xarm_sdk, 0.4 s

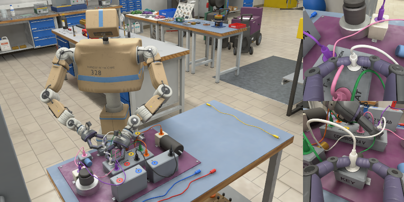R 511 57 47, 48 83 -27, 87 -50 2, 7, tips 0 -13 130, 0 11 130. L 647 123 52, 76 -42 -50, -49 -87 -2, 7, tips 0 13 129, 0 -11 130. Base. Camera 1699 462 906, -89 -10 -44, -9 99 -4
right.set_servo_cartesian([511.4, 56.8, 47.3, 175.9, -74.3, 64.1])
right.set_gripper_position(47)
right.move_thumb(0.0, -12.8, 130.3)
right.move_index(0.0, 10.8, 130.5)
left.set_servo_cartesian([646.8, 123.2, 51.9, -177.8, -59.8, -31.5])
left.set_gripper_position(49)
left.move_thumb(0.0, 12.7, 129.5)
left.move_index(0.0, -11.2, 130.4)
base.move(0.0, 0.0, 0.0)

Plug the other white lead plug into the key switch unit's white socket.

right.set_servo_cartesian([508.7, 51.1, 58.8, 177.0, -70.5, 64.7])
right.set_gripper_position(204)
right.move_thumb(0.0, -24.4, 130.1)
right.move_index(0.0, 22.4, 130.3)
left.set_servo_cartesian([637.2, 130.3, 64.8, -178.0, -56.8, -32.9])
left.set_gripper_position(210)
left.move_thumb(0.0, 23.6, 130.3)
left.move_index(0.0, -24.0, 130.9)
base.move(0.1, -0.1, 0.0)
